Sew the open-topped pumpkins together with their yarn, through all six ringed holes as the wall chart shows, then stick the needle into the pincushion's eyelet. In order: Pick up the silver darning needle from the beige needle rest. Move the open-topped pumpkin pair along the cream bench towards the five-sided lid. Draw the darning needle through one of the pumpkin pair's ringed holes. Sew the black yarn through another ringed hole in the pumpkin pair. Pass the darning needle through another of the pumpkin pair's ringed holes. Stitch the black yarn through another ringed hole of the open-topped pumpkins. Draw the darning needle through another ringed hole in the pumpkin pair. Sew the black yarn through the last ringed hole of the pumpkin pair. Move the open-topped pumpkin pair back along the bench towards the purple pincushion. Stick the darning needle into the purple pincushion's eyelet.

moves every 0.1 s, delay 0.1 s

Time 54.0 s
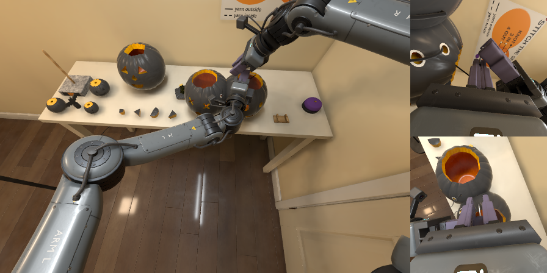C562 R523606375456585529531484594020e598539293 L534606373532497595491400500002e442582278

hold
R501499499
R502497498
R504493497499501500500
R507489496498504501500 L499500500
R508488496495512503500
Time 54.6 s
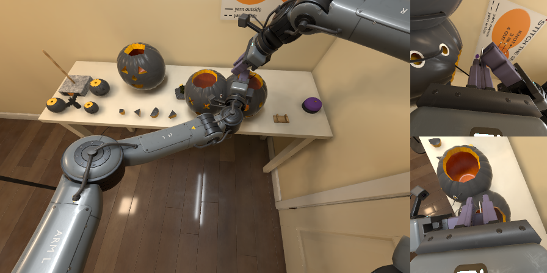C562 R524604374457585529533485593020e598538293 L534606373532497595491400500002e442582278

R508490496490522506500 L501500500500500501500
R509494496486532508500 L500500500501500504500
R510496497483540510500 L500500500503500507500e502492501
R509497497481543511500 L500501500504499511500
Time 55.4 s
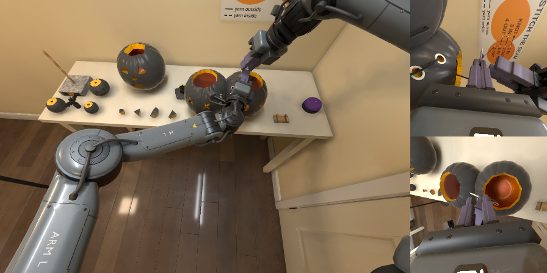C562 R533599371466589529593536501020e602540292 L534606373533497595521403489002e444575278

R509499496481545510500 L500500500506499517500
R508502497482545510500 L500501500505499516500
R507505498484545510500e499503502 L500501501505499516500
R508509498485546509500e499498500 L500501500505500513500
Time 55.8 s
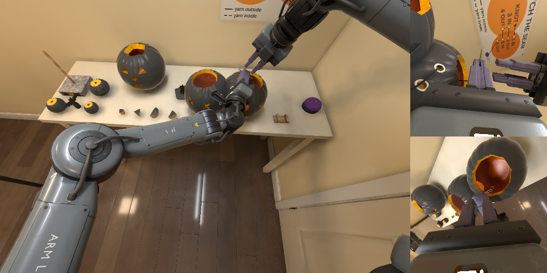C562 R537599369470592527563540433020e602543293 L533606373532497595545413482002e446570278

R508509498485547508500e496496501 L501500500503500509500
R508510498485547507500e494496501 L500500500501499505500
R508511499486546507500e493494501
R507511499488541507500e495498502 L499500500500500500500
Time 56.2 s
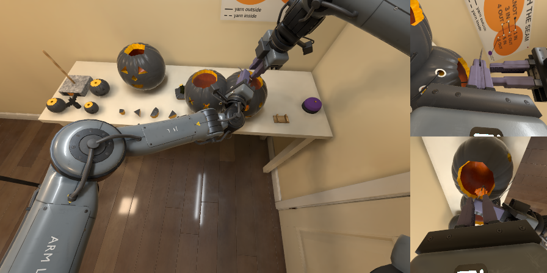C562 R540604368478595524497524403020e600541293 L534606373532497595553418480002e447568278

R504510499490533505500e495502503
R502510500493522503500e495501503 L500500500
R500509501497511502500e497499501
R499510502499504501500e498500501
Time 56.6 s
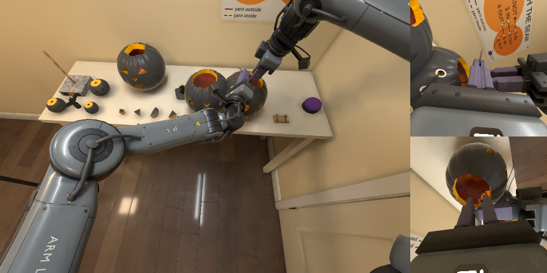C562 R541608368481596522463513408020e599541294 L534606373532497595553418479002e447568278

R499510502
R498507502
R498505501
R499503501
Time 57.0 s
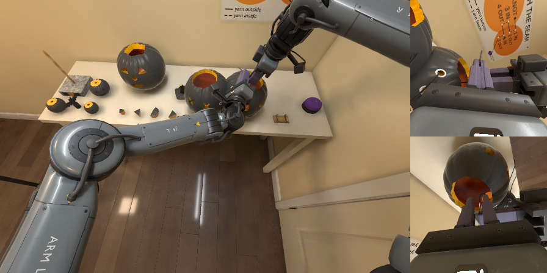C562 R541612369481596521461513409020e598542295 L534606373532497595553418479002e447568278

hold
R500501500500500500480
hold
hold
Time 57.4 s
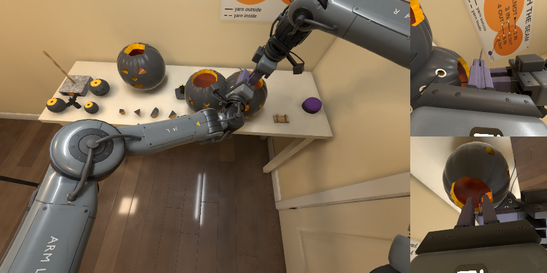C562 R541612369481596521461512409020e598542295 L534606373532497595553418479002e447568278

hold
hold
hold
hold
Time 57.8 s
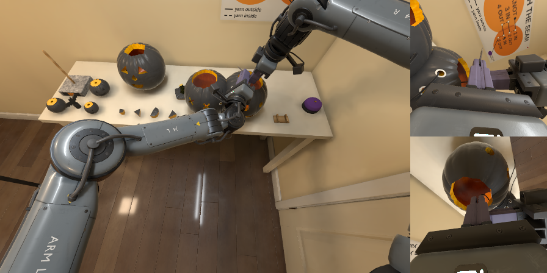C562 R540612369480596521461512409003e598542295 L534606373532497595553418479002e447568278

hold
hold
hold
L500500499500500501511
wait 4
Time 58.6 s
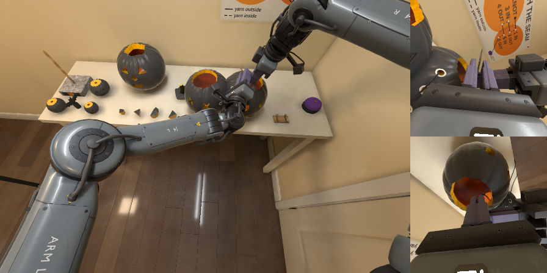C562 R541612369481596521461513409003e598542295 L534606373532497595554418479013e447568278

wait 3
L499500499
L498500497
L497500491
L495501484
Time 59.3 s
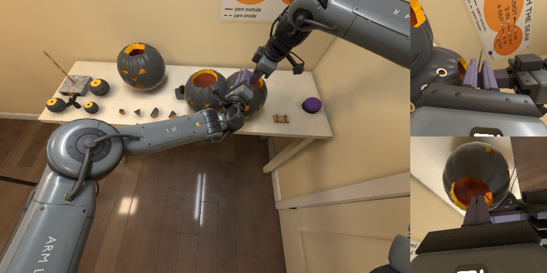C562 R541612369481596521461513409003e598542295 L533606371532497595554418479013e446567278

L494501481e493489499
L494501483
L496500489
L498500495
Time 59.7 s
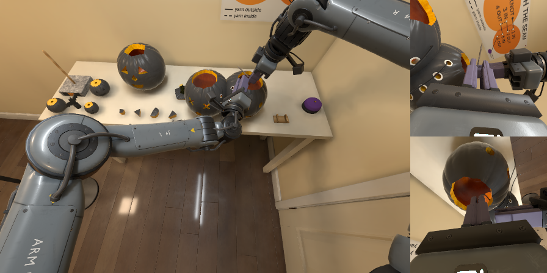C562 R541613369481596521461512409003e598542295 L530607364532497595554418479013e443563278

hold
hold
L499501498496501499500
R500499500500499500500 L497503495490503497500
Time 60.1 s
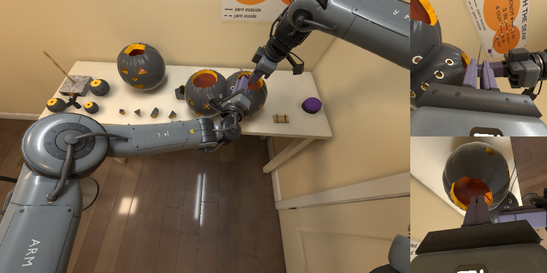C562 R541613369481596521461513409003e598542295 L530607363532499595553417481013e441564278

R501499502502496498500 L494505491482504496500
R503500505505492495500 L492507487476506495500e458513495
R505500508509486492500 L490507484472507494500e462512495
R508499511512480490500 L490507483470507493500e470509494
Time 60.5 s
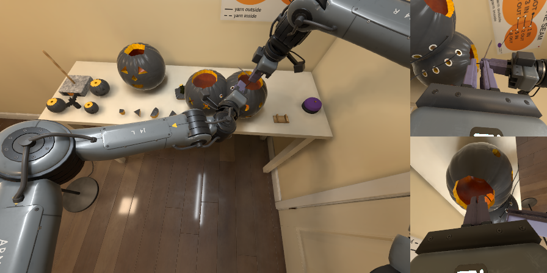C562 R542612371483595525471519406003e597541295 L527609358540523589547412502013e429567277

R509498514513477488500 L490507482470507493500e478504495
R509499515514476487500 L491507481470507494500
R508499514514476486500 L493508484473506495500
R507498513514476485500 L498509490478505496500
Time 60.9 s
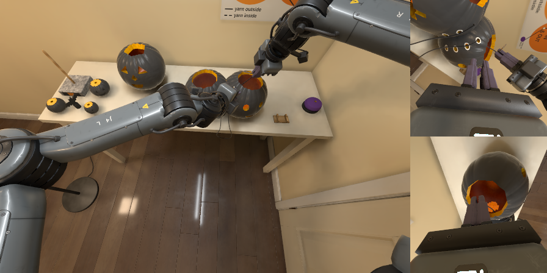C562 R545612377490591539510540409003e599539293 L523612350552554567540416537013e418569274

R506499512513477484500 L506512500486503497500
R505499512513478483500e505507501 L513514509493502499500
R504499511512478482500e507512502 L515514512
R503501510511479483500 L513512512
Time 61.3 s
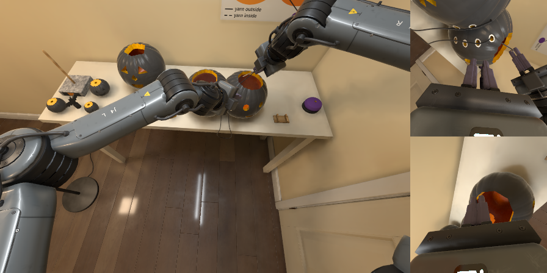C562 R548611383496583556556548432003e601541292 L527618352556563553539423550013e424572276

R499504506509481485500e505507500 L507510510
R498508501506483486500e503508502 L502508508
R495512496503485487500 L498505506
R493513494501487488500 L495504505
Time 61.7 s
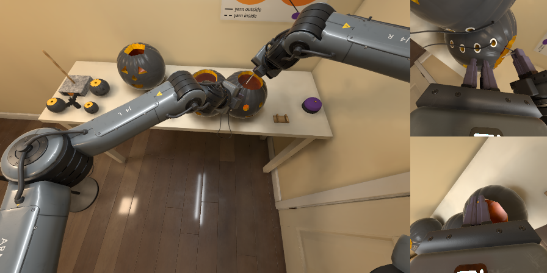C562 R547614384498578563581538455003e602544293 L529622356556563553539423550013e427573277

R492515493499488490500 L493505505
R492515494498489492500 L492505505
R491515496496492497500 L493504505
R490515497492495502500 L494503504
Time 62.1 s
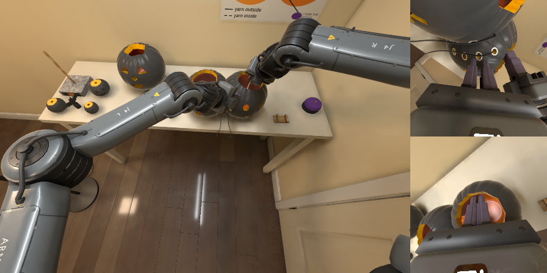C562 R543621381497580560591527468003e600545295 L526624358556563553539423550013e426575277

R490514499489498507500 L495502503
R489514499487501510500 L497501502
R489513499486502511500
R489513500486502511500
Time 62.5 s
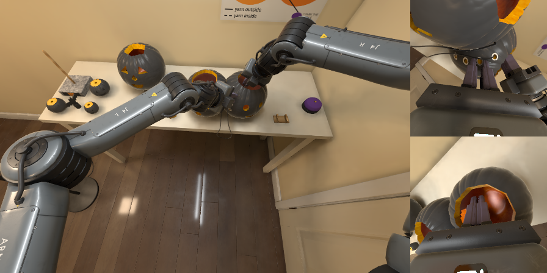C562 R538627381486589544587532463003e597548297 L524625359556563554539423550013e425575276

R488513500486502512500
R489513499486502512500
R489512499487501511500
R489511500488501510500
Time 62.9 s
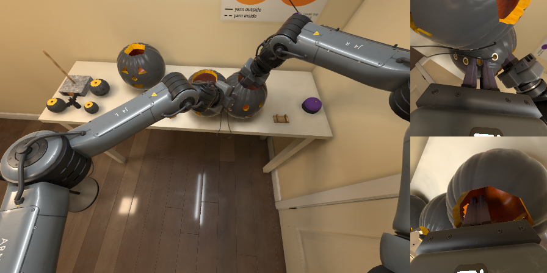C562 R533633381471592525580538453003e593554301 L524625359556563554539423550013e425575276

R492508500490501508500
R494506499493501506500
R496503498495500504500
R497501497497499503500
